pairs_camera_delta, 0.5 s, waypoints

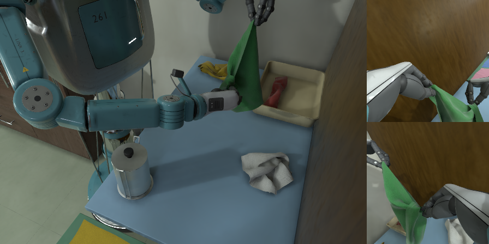R 134 -87 806, 34 -31 89, 94 10 -32, 0, tips 13 46 124, 22 49 125, 4 47 126. L 198 -274 761, -1 96 28, -69 -21 69, 0, tips 16 -40 125, 22 -51 126, 6 -48 124. Base. Camera 1582, 0 -72 -70

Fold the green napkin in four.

R: position x=+8 y=+4 z=+6 rotation rx=+10.7 ry=-1.4 rz=+3.7 thumb thumb_x=+5 thumb_y=+27 thumb_z=-12 index index_x=-3 index_y=-19 index_z=-10 middle middle_x=+1 middle_y=-10 middle_z=-6 | L: position x=+0 y=+2 z=-22 rotation rx=-1.6 ry=+2.0 rz=+0.7 thumb thumb_x=+2 thumb_y=-29 thumb_z=-14 index index_x=-3 index_y=+21 index_z=-10 middle middle_x=-1 middle_y=+8 middle_z=-5 | base forward=+0 left=+0 turn_left=+0.0
